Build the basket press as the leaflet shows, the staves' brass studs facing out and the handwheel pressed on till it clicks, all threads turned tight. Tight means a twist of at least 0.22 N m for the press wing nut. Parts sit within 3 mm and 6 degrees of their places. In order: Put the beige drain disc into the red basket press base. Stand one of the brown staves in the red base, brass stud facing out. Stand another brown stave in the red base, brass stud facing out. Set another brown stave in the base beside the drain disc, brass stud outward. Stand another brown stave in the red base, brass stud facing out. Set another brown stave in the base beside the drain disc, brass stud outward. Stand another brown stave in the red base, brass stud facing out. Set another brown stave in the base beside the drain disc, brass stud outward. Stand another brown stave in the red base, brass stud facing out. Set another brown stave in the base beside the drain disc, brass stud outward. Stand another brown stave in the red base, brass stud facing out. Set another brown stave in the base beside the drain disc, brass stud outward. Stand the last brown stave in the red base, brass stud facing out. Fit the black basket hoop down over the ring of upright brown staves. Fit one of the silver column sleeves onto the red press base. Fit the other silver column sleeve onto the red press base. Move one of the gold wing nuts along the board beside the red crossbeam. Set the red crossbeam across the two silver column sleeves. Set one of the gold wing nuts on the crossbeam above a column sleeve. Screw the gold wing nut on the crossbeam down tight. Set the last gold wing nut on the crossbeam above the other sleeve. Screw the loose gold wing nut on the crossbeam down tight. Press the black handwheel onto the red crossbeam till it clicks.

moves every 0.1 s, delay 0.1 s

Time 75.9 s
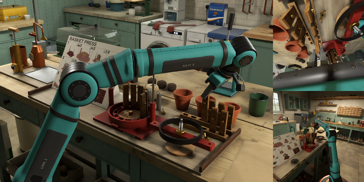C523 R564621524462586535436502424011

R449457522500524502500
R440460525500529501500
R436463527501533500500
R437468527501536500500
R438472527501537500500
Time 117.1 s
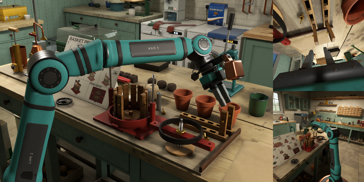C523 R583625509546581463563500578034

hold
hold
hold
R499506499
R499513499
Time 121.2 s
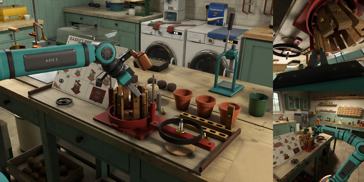C523 R500625531556580522463500593011

hold
R499498500499501500500
R500499500499501501500
R500500500
R500503500
R499504500
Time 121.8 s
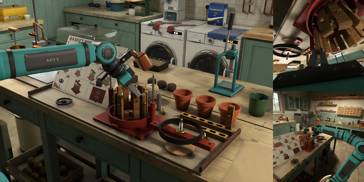C523 R501625531556580521464501593011

R499505500
R499505500
R499506499
R499506499
R499506499
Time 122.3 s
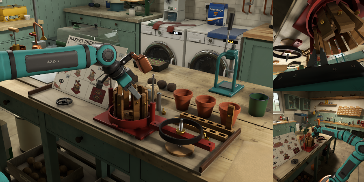C523 R501628531556580521464500593011

R499505500
R499505500
R499506500
R499506499
R499505499
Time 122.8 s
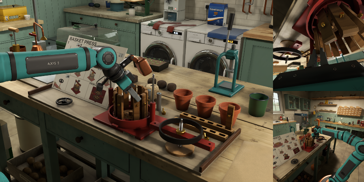C523 R501630531556580521464500593011

hold
hold
R499499500500500500500
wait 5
R500499499500500500511
hold
hold
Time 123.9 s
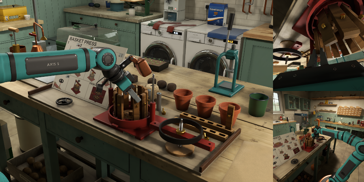C523 R501631531556580521464501593011

hold
R499499500
hold
hold
R499492499
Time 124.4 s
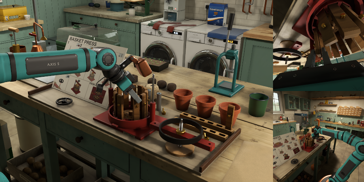C523 R501631531556580521464501593022

R499481499
R500463499499496502500
R501447498498490504500
R507438492497482506500
R514439483496476507500
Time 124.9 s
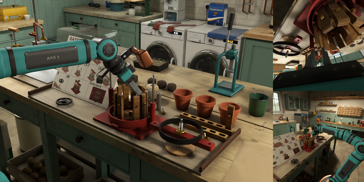C523 R501619531553582523459501591022

R524453473495472508500
R533472463494469509500
R542491459493466509512
R548504459491463509500
R553511464490460508500
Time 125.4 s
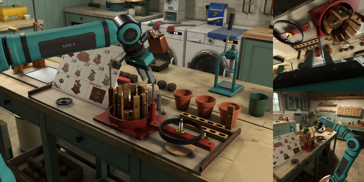C523 R512606520531589533426500568034

R557514469489459507500
R559515476488459506500
R561515480487459504500
R562515485486458503500
R563515488486458501500
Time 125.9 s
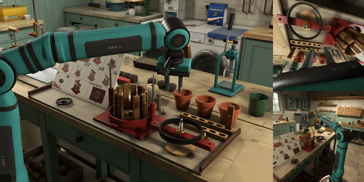C523 R536611509505596529402500518034

R565515492486459500500
R567514497486459498500
R568514503486460496500
R569514510487461495500
R569514519489463494500
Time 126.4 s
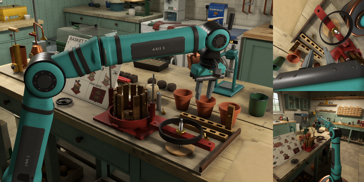C523 R562617507496599510407500462034

R568514528490465494500
R562515533492469493500
R553517534493475494500
R538518527495482495500
R522518516
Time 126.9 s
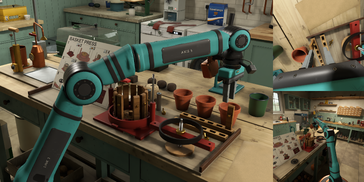C523 R589625518503600496434499425034

R510515508499495498500
R502509502
hold
hold
hold
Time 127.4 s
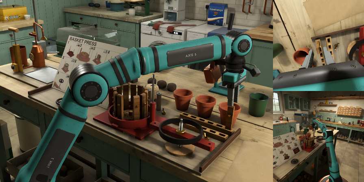C523 R592629520505600495437499422034

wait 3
R499498501
hold
R498498501
hold
hold
R497505503
R496511504500499499500
R496517504
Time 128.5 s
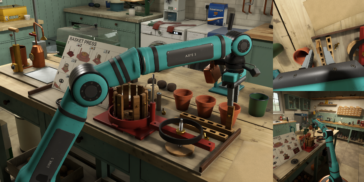C523 R592629521505600495437499422034

R496517503
R498515501
R498511501500500500466
hold
hold
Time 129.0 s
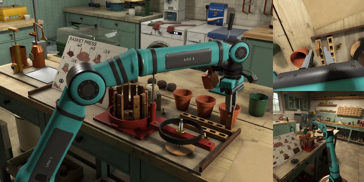C523 R591636522505600495438500422034

hold
R499497500
R499487500
R499474500
R498455500
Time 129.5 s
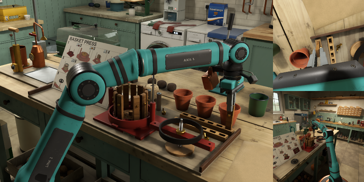C523 R591635522505600495438500422011

R495442499500499500500
R483439496500497500500
R467444491500495500500
R445456485500492500500
R427466482500491500500
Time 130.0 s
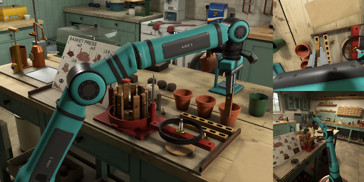C523 R584613519506600496441500419011

R415475485500489500500
R410479490500487500500
R410480497500486500500
R409480501500485501500
R409480505500485501500
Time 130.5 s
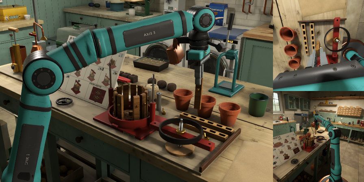C523 R553605515507600497454500411011

R409481508500485501500
R410481512500486501500
R411481515500486501500
R413481521500487501500
R416482526500488501500
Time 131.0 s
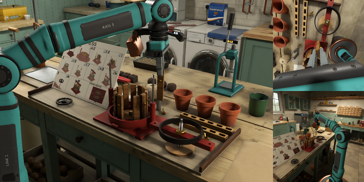C523 R518598519507600498473499404011

R426486528500491501500
R439493526500493501500
R459505519
R476519512
R489539505501499500500
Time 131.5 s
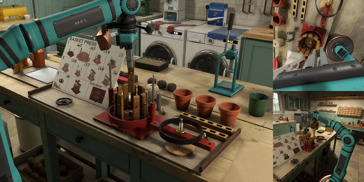C523 R492596529506600498484499401011

R495556502
R498565500
R498565499
R499553499
R499538499
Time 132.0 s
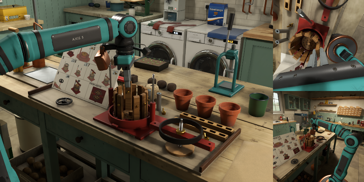C523 R491618530507600498485499401011

R499521499
hold
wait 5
R500499499
hold
hold
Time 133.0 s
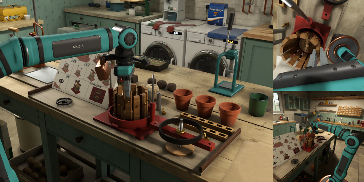C523 R491625530506600499485500401011

R499499499
R497499499
R496500499
R497502499
R498503499
R499505499
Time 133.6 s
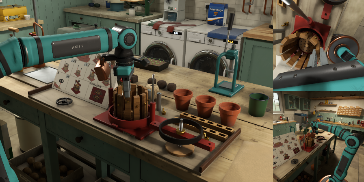C523 R490626530507600498485500401011

R499505500
R499506500
R499506500
R499506499
R499505499
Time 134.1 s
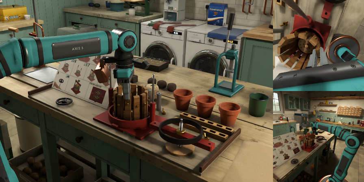C523 R490628530506600498485499401011

R499505499
R499505499
R499506499
R499505499
hold
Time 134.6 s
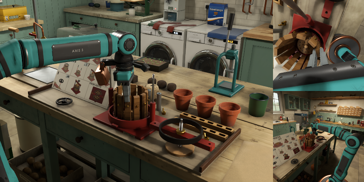C523 R490631530507600499485500401011

hold
R499499499
hold
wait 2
R499499499500500500511
hold
